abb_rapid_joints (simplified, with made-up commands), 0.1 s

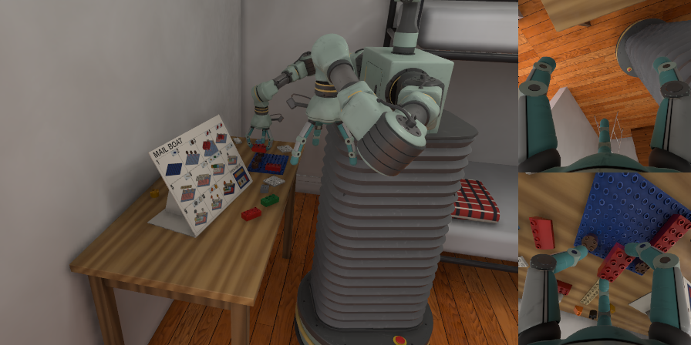R joints 74 67 -97 103 101 -86 -9, 426 -418 80, 0 -6 -100, 29 95 -5, 65, tips 0 -37 147, 37 20 147, -37 20 147. L joints 86 63 -55 140 -124 145 -67, 300 286 343, 0 0 -100, 0 -100 0, 142, tips 0 82 147, 71 -41 147, -71 -41 147. Torso joints 342. Base. Camera 483 1143 714, -3 -90 -44, -100 2 2
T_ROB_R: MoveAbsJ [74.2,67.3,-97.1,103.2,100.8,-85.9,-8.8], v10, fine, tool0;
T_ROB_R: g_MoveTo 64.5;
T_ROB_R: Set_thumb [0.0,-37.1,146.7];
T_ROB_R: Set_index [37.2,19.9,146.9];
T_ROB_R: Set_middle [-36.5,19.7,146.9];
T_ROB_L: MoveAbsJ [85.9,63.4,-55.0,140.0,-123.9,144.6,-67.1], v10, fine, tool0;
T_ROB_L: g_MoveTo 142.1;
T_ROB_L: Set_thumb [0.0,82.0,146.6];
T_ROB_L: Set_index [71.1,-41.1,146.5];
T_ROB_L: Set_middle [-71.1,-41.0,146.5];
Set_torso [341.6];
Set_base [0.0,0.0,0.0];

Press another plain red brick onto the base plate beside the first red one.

T_ROB_R: MoveAbsJ [72.8,69.1,-98.7,116.2,96.4,-87.1,1.1], v600, fine, tool0;
T_ROB_R: g_MoveTo 49.5;
T_ROB_R: Set_thumb [0.0,-37.1,147.0];
T_ROB_R: Set_index [12.2,14.9,140.9];
T_ROB_R: Set_middle [-12.5,14.7,140.9];
T_ROB_L: MoveAbsJ [85.9,63.4,-55.1,139.9,-123.9,144.6,-67.1], v10, fine, tool0;
